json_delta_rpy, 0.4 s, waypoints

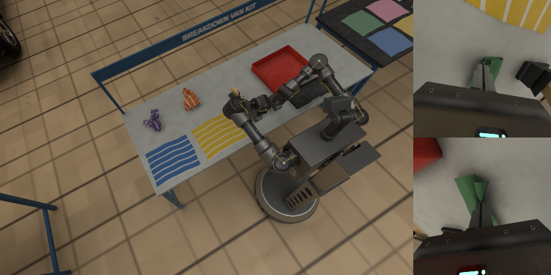R 511 -59 34, 38 0 -93, -93 4 -38, 2. L 505 111 32, 35 -1 -94, 94 3 35, 2. Base. Camera -134 696 1407, 43 -15 -89, -48 -87 -9

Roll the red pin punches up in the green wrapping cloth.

{"right": {"position": {"x": 12.5, "y": -0.2, "z": 0.5}, "rotation": {"roll": -0.4, "pitch": -7.8, "yaw": 0.0}, "grip": 0.04}, "left": {"position": {"x": 13.1, "y": 0.6, "z": -0.6}, "rotation": {"roll": -0.2, "pitch": -9.4, "yaw": 0.0}, "grip": 0.05}}
